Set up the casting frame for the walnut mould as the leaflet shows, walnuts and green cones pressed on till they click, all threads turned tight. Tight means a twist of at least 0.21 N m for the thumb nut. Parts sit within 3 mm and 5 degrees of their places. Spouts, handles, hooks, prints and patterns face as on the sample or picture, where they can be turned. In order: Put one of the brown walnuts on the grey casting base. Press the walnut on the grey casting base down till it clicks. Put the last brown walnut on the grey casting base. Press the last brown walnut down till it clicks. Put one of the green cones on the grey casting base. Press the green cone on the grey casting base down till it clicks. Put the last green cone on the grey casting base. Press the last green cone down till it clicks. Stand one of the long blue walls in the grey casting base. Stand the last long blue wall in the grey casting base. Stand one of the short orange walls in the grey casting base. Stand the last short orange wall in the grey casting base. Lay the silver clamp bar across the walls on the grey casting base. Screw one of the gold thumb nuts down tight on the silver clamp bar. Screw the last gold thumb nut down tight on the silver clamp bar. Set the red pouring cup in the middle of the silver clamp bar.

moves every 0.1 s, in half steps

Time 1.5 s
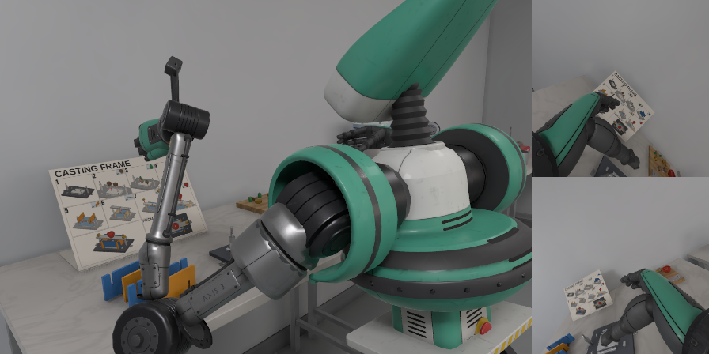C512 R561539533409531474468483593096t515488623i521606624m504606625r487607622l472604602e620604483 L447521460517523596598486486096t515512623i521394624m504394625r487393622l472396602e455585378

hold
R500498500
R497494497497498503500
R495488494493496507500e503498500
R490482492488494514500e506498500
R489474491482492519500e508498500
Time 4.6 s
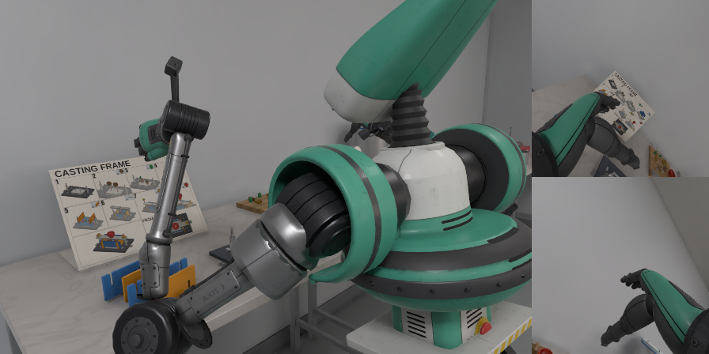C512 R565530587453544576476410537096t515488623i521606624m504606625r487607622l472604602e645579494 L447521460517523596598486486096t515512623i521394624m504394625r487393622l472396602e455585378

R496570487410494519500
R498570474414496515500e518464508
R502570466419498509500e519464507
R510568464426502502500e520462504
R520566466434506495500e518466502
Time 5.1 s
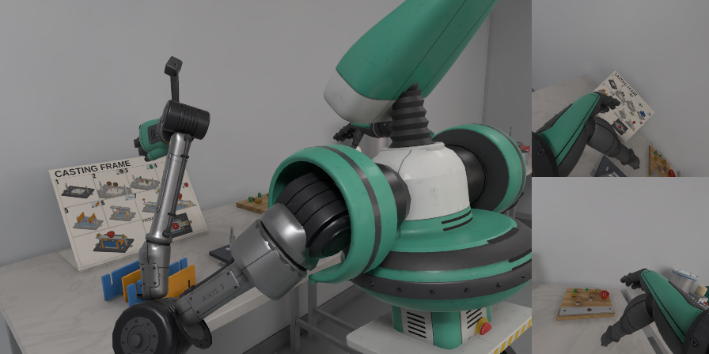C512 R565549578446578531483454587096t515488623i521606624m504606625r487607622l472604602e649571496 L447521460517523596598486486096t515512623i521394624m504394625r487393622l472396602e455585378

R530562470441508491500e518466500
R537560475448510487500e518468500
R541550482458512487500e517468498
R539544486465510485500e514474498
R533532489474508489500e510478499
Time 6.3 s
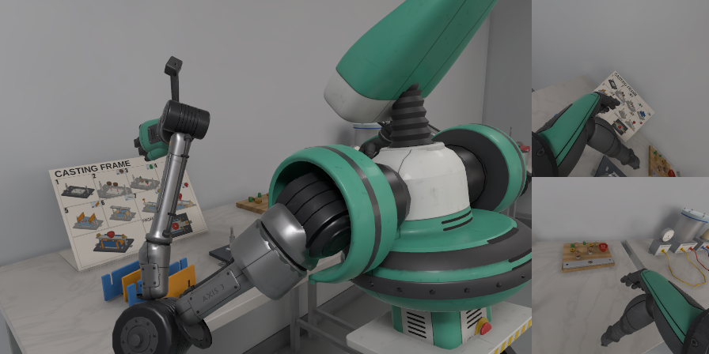C512 R577565571458591496491500600096t515488623i521606624m504606625r487607622l472604602e654561495 L447521460517523596598486486096t515512623i521394624m504394625r487393622l472396602e455585378

R500500500 B500498502
B502492508
B504482518
B507471529
B510460539
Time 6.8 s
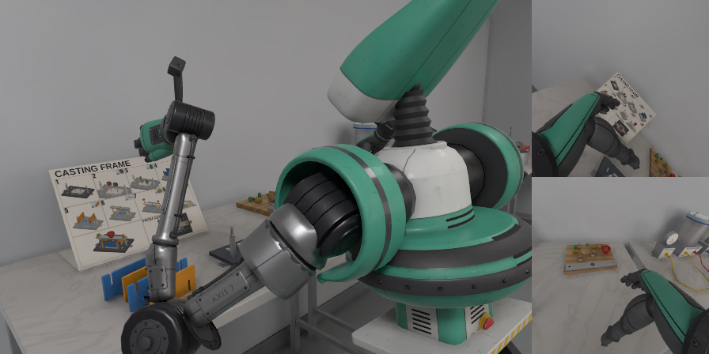C512 R573565575458591495487499599096t515488623i521606624m504606625r487607622l472604602e654561504 L448521458513523597598486490096t515512623i521394624m504394625r487393622l472396602e460585378

B513452548
B515444556
B516439562
B518434567
B519432570
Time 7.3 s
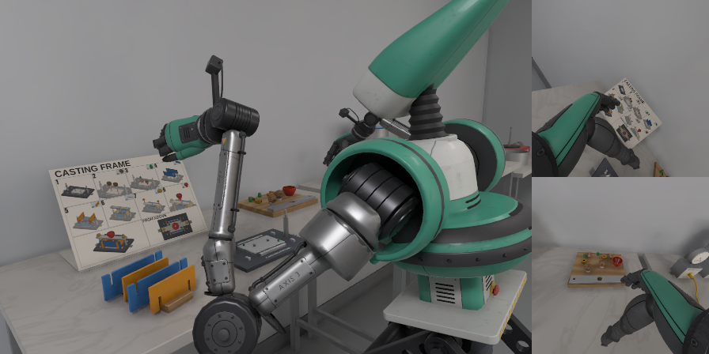C512 R557565597460591487468500595096t515488623i521606624m504606625r487607622l472604602e650561543 L458521458494523597599486510096t515512623i521394624m504394625r487393622l472396602e484585381

B520431571
B519431570
B519433568
B517437564
B516443558
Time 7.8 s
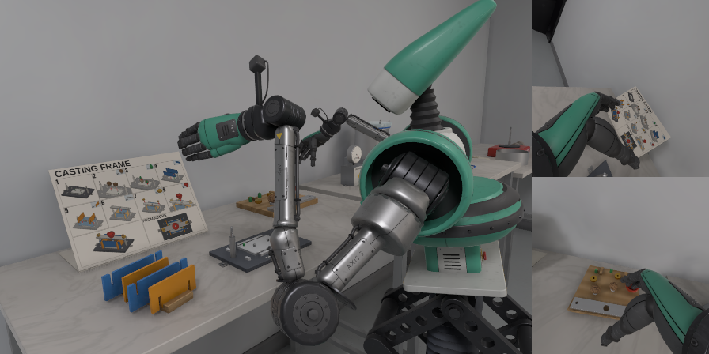C512 R531565618464591477446500584096t515488623i521606624m504606625r487607622l472604602e634561587 L468521460470523593593486533096t515512623i521394624m504394625r487393622l472396602e512585390

B513450551
B511458543
B508467533
B505477523
B503487512
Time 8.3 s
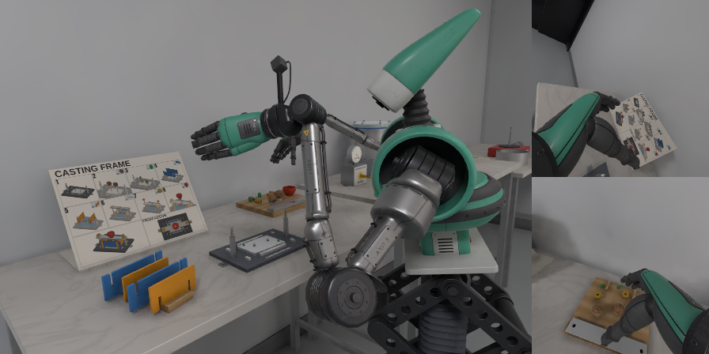C512 R514566628468591472435500576096t515488623i521606624m504606625r487607622l472604602e621561611 L474521462458523588588486546096t515512623i521394624m504394625r487393622l472396602e527585399

hold
hold
hold
hold
hold
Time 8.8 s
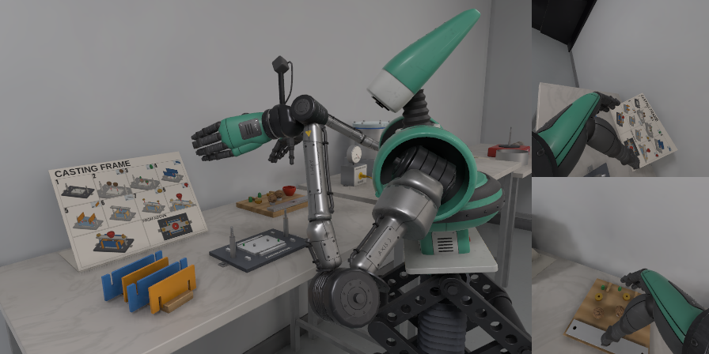C512 R513565627468591472434500575096t515488623i521606624m504606625r487607622l472604602e620561612 L474521461457523587587486547096t515512623i521394624m504394625r487393622l472396602e528585399

hold
hold
hold
hold
Rr500498500
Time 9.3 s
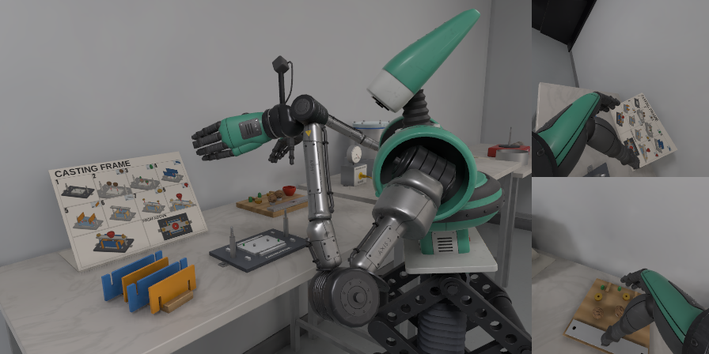C512 R513565627468591472434500575096t515488623i521606624m504606625r487607622l472604602e620561612 L474521461457523587587486547096t515512623i521394624m504394625r487393622l472396602e528585400

Ri501500500m501500500r500475500l501490505
Ri502500500m502500500r501445484l504460505
Rr502440459l507438484
Ri502500500r502460446l506447458
Rl503474457
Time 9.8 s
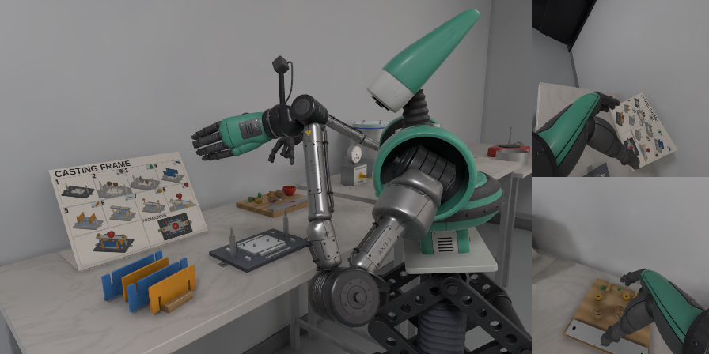C512 R513565627468591472434500575096t515488623i523605624m506606625r489540576l479539579e620561612 L474521461457523587587486547096t515512623i521394624m504394625r487393622l472396602e528585399

Rl500496472
Rr501500495l500500492
R500502497t500503501i500494501m500497500l501500495
R498514489t500509501i500488501m500491500r500500499
R494530478t500511501i500486501m500488500
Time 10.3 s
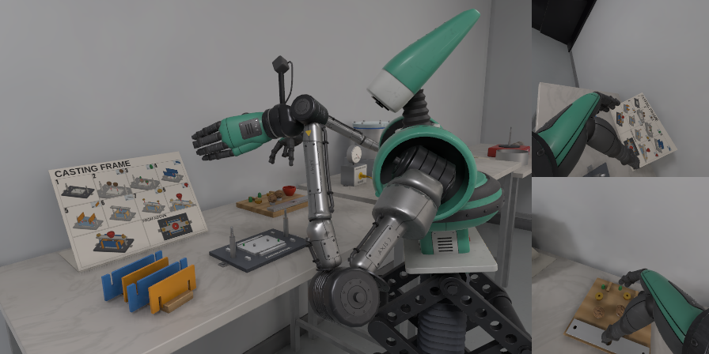C512 R512567626468591472434500575090t515493624i524596626m506601625r490540566l479539560e620562612 L474521461457523587587486547096t515512623i521394624m504394625r487393622l472396602e528585399

R492546467500498500500t500511500i500488500m500488500
R492552464t500511500i500489500m500488500
R493544468t500513500i500489500m500488500
R496530477t500514500i500490500m500488500
R498516489t500511500i500495500m501490500
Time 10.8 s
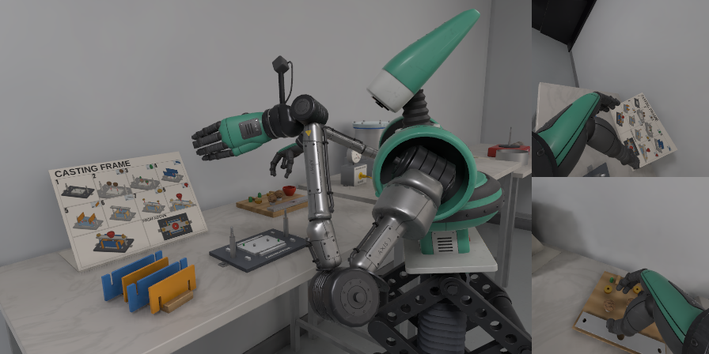C512 R511577619468591472434500575053t515512624i524579626m506582625r490540566l479539560e621568610 L474521461457523587587486547096t515512623i521394624m504394625r487393622l472396602e528585400

Rt500504500i500497500m501495500
Rt500498500m501500500
Rt500510499i499493499m500495499r500500499l500501498
Rt500502500i500499500m500499500r500500501l500500499
Rt500509499i500496499m499494499r500500499l500500499
Rt500497500i500503500m500501500r500500501l500500501
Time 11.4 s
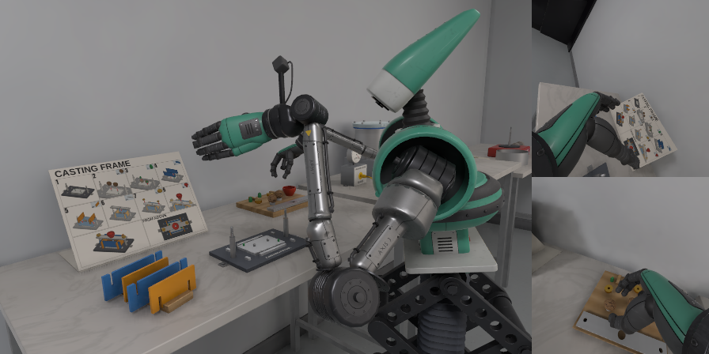C512 R511578619468591472434500575039t515520624i524574625m506575625r490540566l479539559e621568610 L474521461457523587587486547096t515512623i521394624m504394625r487393622l472396602e528585399

Ri500502500
hold
R496510501
R489526502499504499500
R480546505499508499500
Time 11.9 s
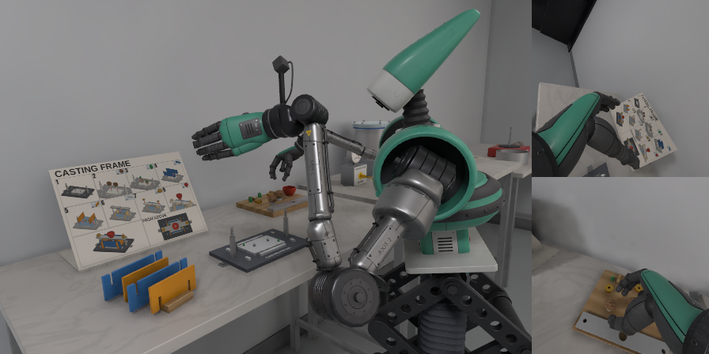C512 R509581619469591472435501576045t515517624i523577625m507577625r490540566l478539560e620569610 L474521461457523587587486547096t515512623i521394624m504394625r487393622l472396602e528585399

R474560507499512499500
R475560509497512500500
R481546506497508500500
R490526504499504499500
R494510500
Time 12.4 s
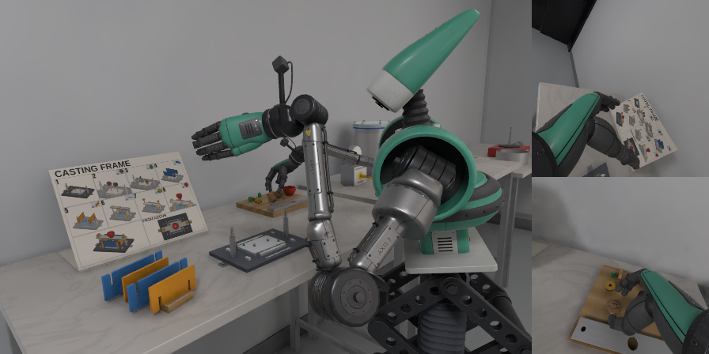C512 R504592621468591473440503580045t515517624i523577625m507577625r490540566l478539560e617573608 L474521461457523587587486547096t515512623i521394624m504394625r487393622l472396602e528585400

hold
hold
hold
R494510503501504501500
R490522504503508500500
R491532502
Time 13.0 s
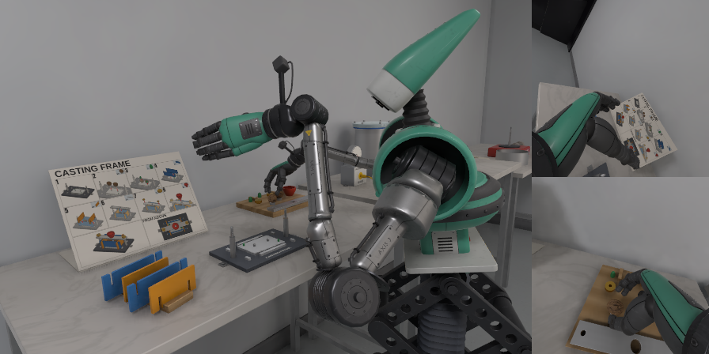C512 R503595621467591475443502582045t515517624i523577625m507577625r490540566l478539560e616574608 L474521461457523587587486547096t515512623i521394624m504394625r487393622l472396602e528585399

R496532501
R499528501500502500500
R500522500t500503500i500498500m500498500
R500514500t500505500i500495500m500496500
hold
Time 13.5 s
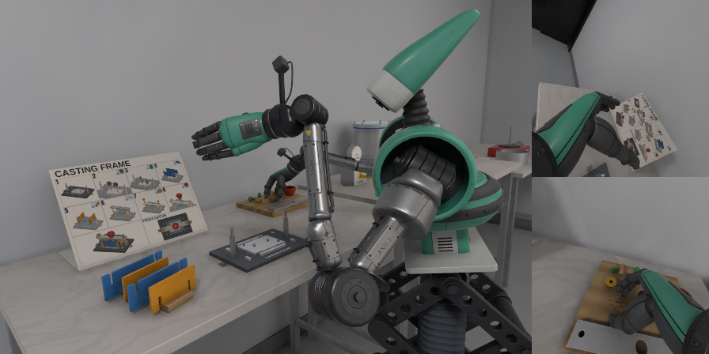C512 R503601621467591475444502583039t515520624i523574625m507574625r490540566l478539560e616577607 L474521461457523587587486547096t515512623i521394624m504394625r487393622l472396602e528585399

R500502500t500504500i500496500m500496500
R501502499t500503500i500496500m500496500
Rt500503500i500496500m500496500
R500498500t500503500i500496500m500496500
Rt500503500i500496500m500496500
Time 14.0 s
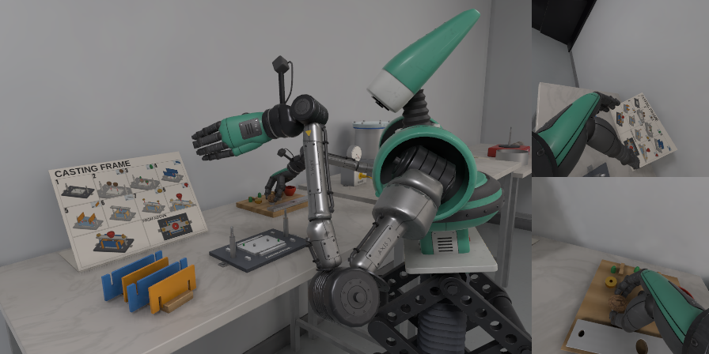C512 R503601621467591475444502583029t515524624i523568625m507569625r490540566l478539560e616577607 L474521461457523587587486547096t515512623i521394624m504394625r487393622l472396602e528585399

R500500500t500503500i500496500m500496500
Rt500499500i500495500m500496500
Rt500503500i500499500m500499500
Rt501511498i499497499m500497499r500500498l501500498
Rt501519495i499494498m499495498r500500497l501500497
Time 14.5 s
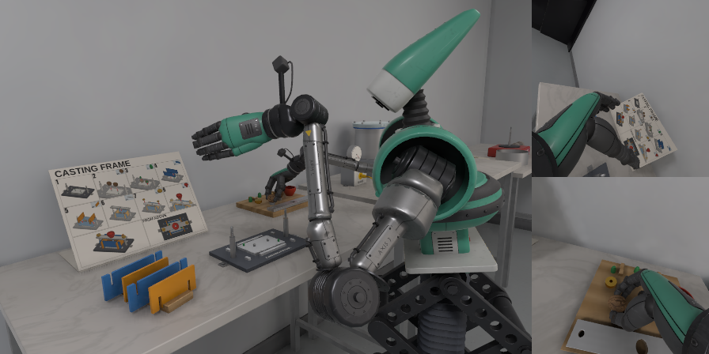C512 R503601621467591475444502583026t516526624i523566625m507566625r490540565l479539559e616577607 L474521461457523587587486547096t515512623i521394624m504394625r487393622l472396602e528585399

Rt501519495i499492498m499493497
R500490497t501518495i499489497m499491497r500500497l501500497
R499474496r500500497
R497462479500498500500m500491497l501500498
R494464449r500500497l500500498
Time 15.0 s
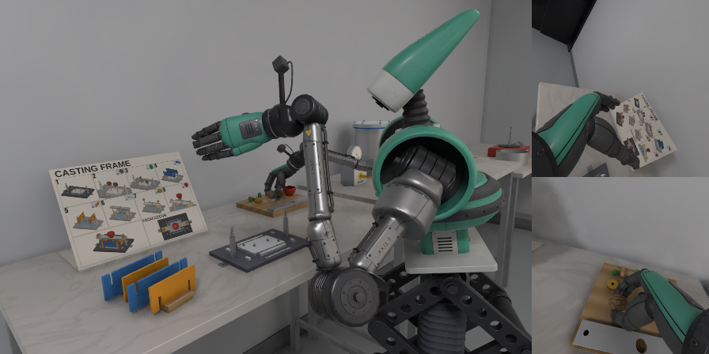C512 R502597619467591475443502582023t515527624i524566625m506566625r490540561l479539555e615576607 L474521461457523587587486547096t515512623i521394624m504394625r487393622l472396602e528585400

R490470420500496500500
R485474403r500501497l500500498
R484474396501496501500e463512495
R486476394501496501500r500501498l500501498
R487478396500496500500
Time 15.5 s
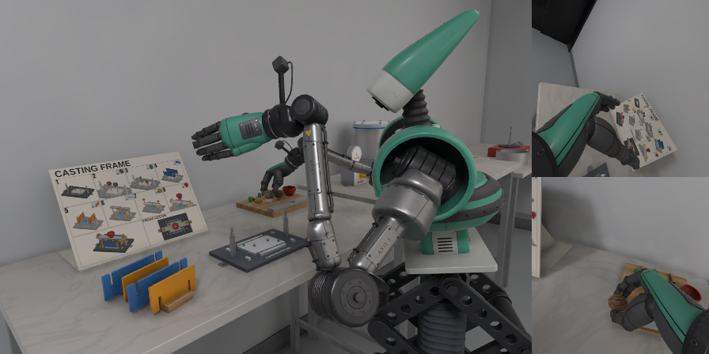C512 R499590594467591475441501581023t515527624i524565625m506566625r490541558l479540552e608579606 L474521461457523587587486547096t515512623i521394624m504394625r487393622l472396602e528585399

R486480394500494500500
R484484393r500501499l500501499
R484488393500496500500
R484492393499496501500
R484496393499494501500r499501499l500501499
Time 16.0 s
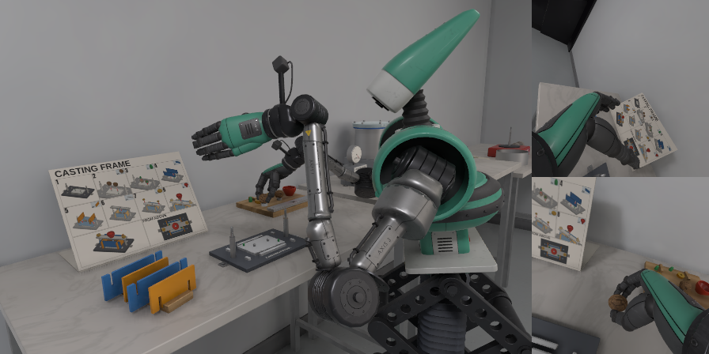C512 R494587567467591473438501578023t515527624i524565625m506566625r490541557l478541551e591585599 L474521461457523587587486547096t515512623i521394624m504394625r487393622l472396602e528585399

R484500393500494500500
R484504393500494500500e436514456
R484508393e439512453
R486514394499496501500
R486516394500496500500
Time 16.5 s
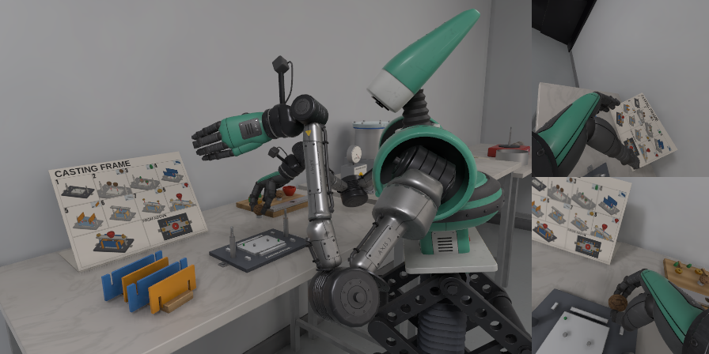C512 R490589539468591472435501576023t515527624i524565625m506566625r490542556l478542551e575589587 L474521461457523587587486547096t515512623i521394624m504394625r487393622l472396602e528585399

R486516394501496501500
R487516399501496501500
R486518407499496501500e460504447
R491520430499496501500
R494526460
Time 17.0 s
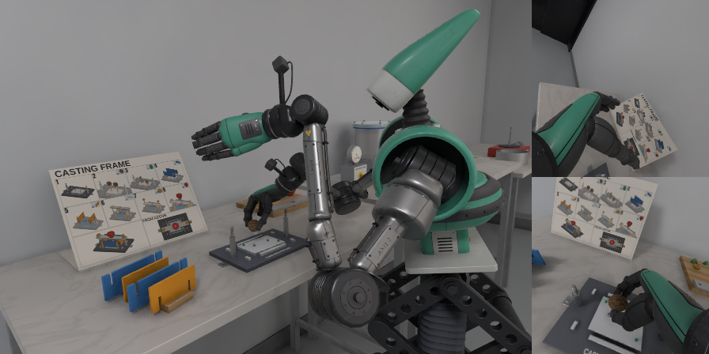C512 R487594517468590471432500574023t515527624i524565625m506566625r490542556l478542551e564591574 L474521461457523587587486547096t515512623i521394624m504394625r487393622l472396602e528585399

R499524484
R500514497
hold
hold
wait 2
R501500499501502499500
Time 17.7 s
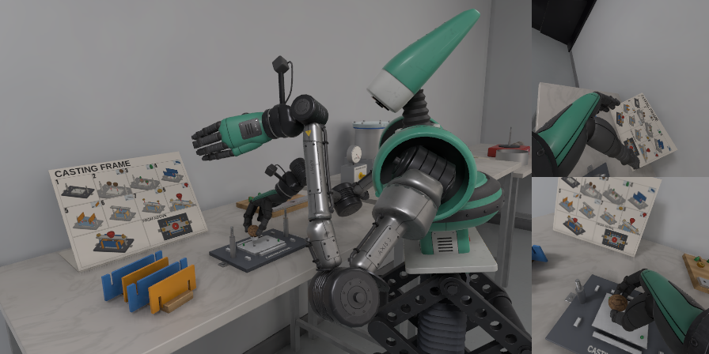C512 R487597516468590471432500573023t515527624i524565625m506566625r490542556l478542551e565593573 L474521461457523587587486547096t515512623i521394624m504394625r487393622l472396602e528585399

R502504496501506499500
R500508494501508501500
R500510494501508501500
R500508494501508499500
R502506496501506499500
